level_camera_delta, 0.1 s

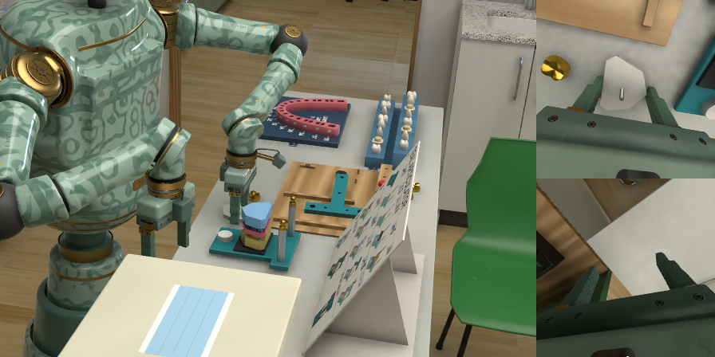R -145 824 1381, 0 100 -1, 51 0 86, 90. L -22 961 1799, 0 100 0, -23 -1 -97, 66. Base. Camera 974, 2 44 90, 100 -4 0

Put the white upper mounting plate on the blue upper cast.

R500500500 L500497501500500500490 B500500500
